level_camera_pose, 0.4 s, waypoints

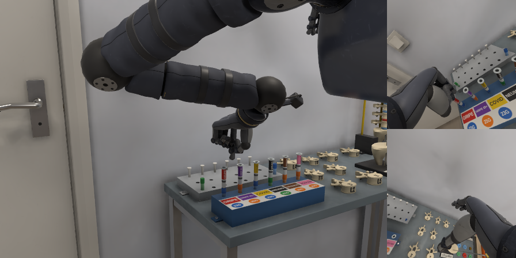R 377 -71 1023, 0 100 0, -31 0 95, 96, tips 15 -12 123, 21 106 124, 4 106 125, -13 107 122, -28 104 102. L 93 244 814, -10 97 20, 45 23 -86, 0, tips 21 -44 80, 17 -48 125, 6 -44 74, -10 -40 66, -22 -39 60. Camera 367, 0 21 98, 100 2 0
R594482506500600500469500595096t500500500i500500500m500500500r500500500l500500500 L523561454490597520545523414000t500500500i500500500m500500500r500500500l500500500

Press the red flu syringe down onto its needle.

L517565451490597520545523414000t500500501i499500500l500501501
